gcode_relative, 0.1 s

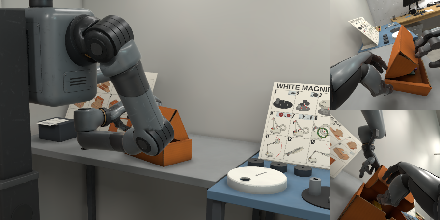R 478 55 132, 77 -13 -63, 62 -9 78, 44, tips 17 15 123, 26 78 124, 6 75 124, -13 40 67. L 600 86 108, -31 -17 -93, -37 93 -5, 47, tips 17 -15 123, 26 -79 124, 6 -79 125, -13 -40 66. Base. Camera -765 -1060 494, 77 60 -19, 62 -79 1

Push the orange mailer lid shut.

T1 G91 G1 X-4.0 Y1.1 Z-8.4 A0.1 B-0.2 C0.0 S44.5
T1 M100 (middle) 0.0 2.8 0.3
T2 G91 G1 X-2.3 Y-1.2 Z0.6 A1.8 B-1.5 C-1.8 S46.7
